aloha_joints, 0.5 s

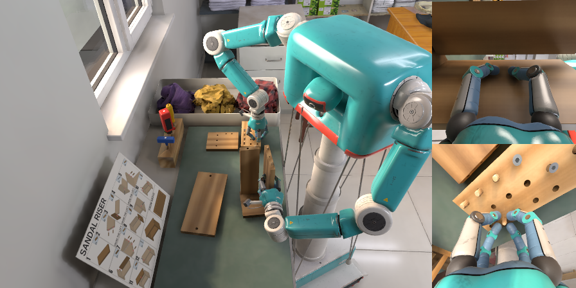R joints 57 60 -126 131 22 -54 -47, 158 -302 71, -1 0 -100, -93 36 1, 18, tips 0 -16 123, 15 0 123, 0 16 123, -15 0 123. L joints 21 15 -43 65 -60 79 -65, 288 -8 153, -42 -91 -1, 63 -30 72, 19, tips 0 19 122, 19 0 122, 0 -14 122, -13 0 122. Torso joints 633. Base. Camera 755 663 1090, -27 -68 -68, -90 43 -7
[0.366, 0.257, -0.755, 1.129, -1.050, 1.373, -1.130, 0.15, 0.000, 0.019, 0.122, 0.019, 0.000, 0.122, 0.000, -0.014, 0.122, -0.013, 0.000, 0.122, 0.986, 1.043, -2.206, 2.291, 0.384, -0.950, -0.819, 0.14, 0.000, -0.016, 0.123, 0.015, 0.000, 0.123, 0.000, 0.016, 0.123, -0.015, 0.000, 0.123, 0.633, 0.000, 0.000, 0.000]

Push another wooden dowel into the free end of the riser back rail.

[0.366, 0.258, -0.755, 1.132, -1.050, 1.372, -1.129, 0.03, 0.002, -0.005, 0.107, -0.023, -0.004, 0.079, 0.007, 0.025, 0.086, 0.021, -0.006, 0.092, 0.986, 1.043, -2.206, 2.291, 0.384, -0.950, -0.818, 0.03, 0.000, -0.007, 0.123, 0.008, 0.000, 0.123, 0.000, 0.008, 0.123, -0.009, 0.000, 0.123, 0.633, 0.000, 0.000, 0.000]
